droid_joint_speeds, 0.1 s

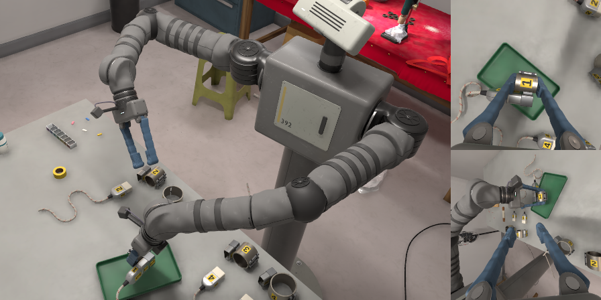R joints 77 89 -71 123 -80 67 10, 445 -289 1071, 30 64 -71, 9 -76 -65, 49. L joints 90 -10 -116 55 -78 59 -51, 574 -199 855, 1 -35 -93, -100 1 -1, 38. Camera 1060 340 1956, -62 -38 -69, -59 80 8

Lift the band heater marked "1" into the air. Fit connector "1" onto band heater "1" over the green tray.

[0.00, 0.00, 0.00, 0.00, 0.00, 0.00, 0.00, 0.61, 0.00, 0.00, 0.00, 0.00, 0.00, 0.00, 0.00, 0.77]
